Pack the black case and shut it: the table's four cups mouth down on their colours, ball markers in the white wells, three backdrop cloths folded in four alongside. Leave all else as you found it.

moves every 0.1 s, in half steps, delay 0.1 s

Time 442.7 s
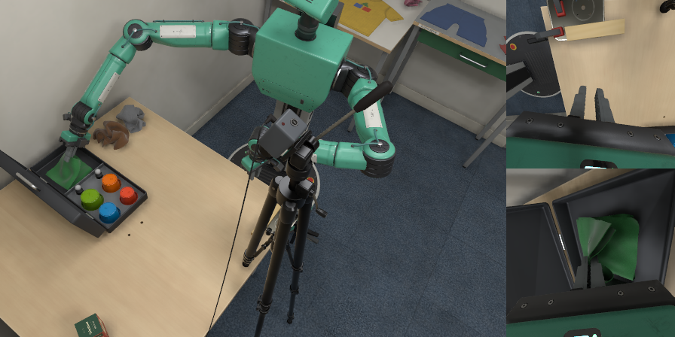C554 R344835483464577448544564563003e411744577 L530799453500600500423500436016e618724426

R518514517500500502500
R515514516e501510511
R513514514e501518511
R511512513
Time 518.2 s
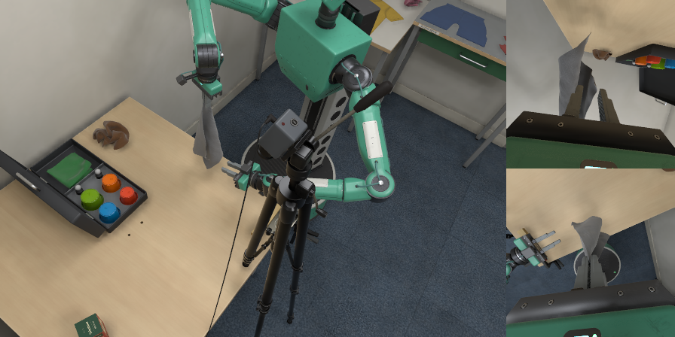C554 R483751493500600500435500576002e471691586 L503807469421528555443501418026e636768430

hold
hold
hold
hold
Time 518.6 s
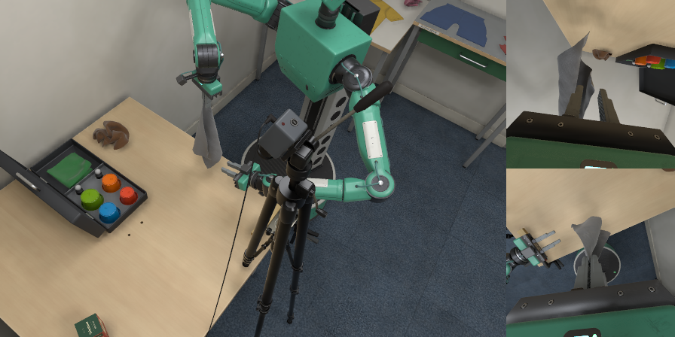C554 R483751493500600500435500576002e471691586 L503807469421528555443501418026e636768430

hold
hold
hold
hold
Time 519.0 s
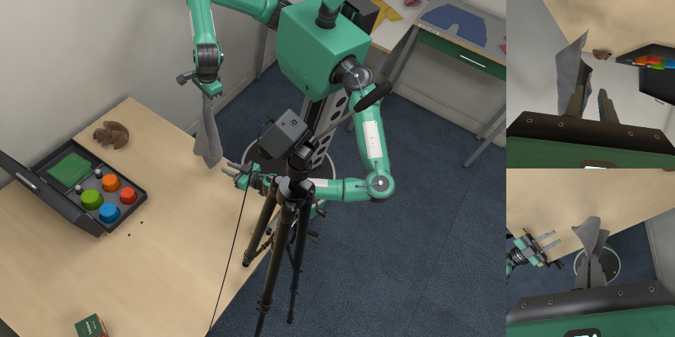C554 R483751493500600500435500576002e471691586 L503807469421528555443501418026e636768430

hold
hold
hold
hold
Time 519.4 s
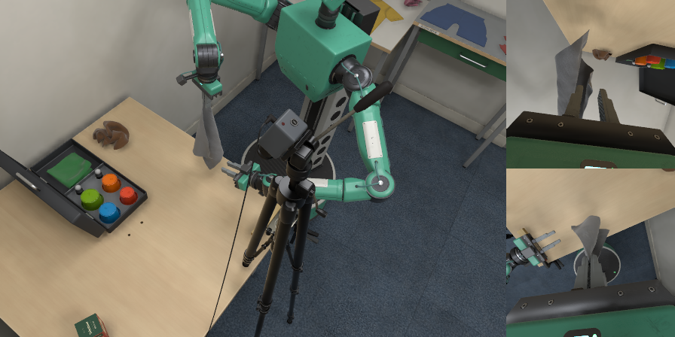C554 R483751493500600500435500576002e471691586 L503807469421528555443501418026e636768430

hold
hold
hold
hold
